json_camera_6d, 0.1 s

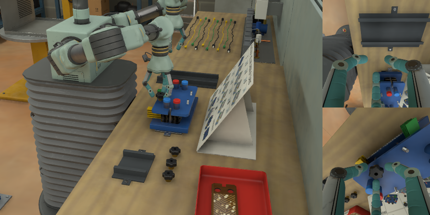R -3 -54 1380, 1 91 42, 99 -7 15, 43, tips 0 -29 146, 26 15 147, -26 15 146. L 47 -267 1651, -1 89 45, 96 -12 27, 43, tips 0 29 147, 26 -15 146, -25 -15 146. Base. Camera 692, 1 -89 -46
{"right": {"position": [-0.003, -0.054, 1.380], "rotation": [-0.165, -0.410, 0.897, 0.986, -0.074, 0.148], "gripper": 0.043, "thumb": [0.000, -0.029, 0.146], "index": [0.026, 0.015, 0.147], "middle": [-0.026, 0.015, 0.146]}, "left": {"position": [0.047, -0.267, 1.651], "rotation": [-0.291, -0.437, 0.851, 0.957, -0.120, 0.265], "gripper": 0.043, "thumb": [0.000, 0.029, 0.147], "index": [0.026, -0.015, 0.146], "middle": [-0.025, -0.015, 0.146]}, "base": [0.000, 0.000, 0.000]}

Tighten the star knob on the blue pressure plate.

{"right": {"position": [-0.003, -0.053, 1.381], "rotation": [-0.203, -0.405, 0.891, 0.979, -0.087, 0.184], "gripper": 0.044, "thumb": [0.000, -0.030, 0.146], "index": [0.026, 0.015, 0.147], "middle": [-0.025, 0.015, 0.146]}, "left": {"position": [0.047, -0.267, 1.651], "rotation": [-0.291, -0.438, 0.851, 0.957, -0.120, 0.265], "gripper": 0.044, "thumb": [0.000, 0.030, 0.147], "index": [0.026, -0.015, 0.146], "middle": [-0.026, -0.015, 0.146]}, "base": [0.000, 0.000, 0.000]}
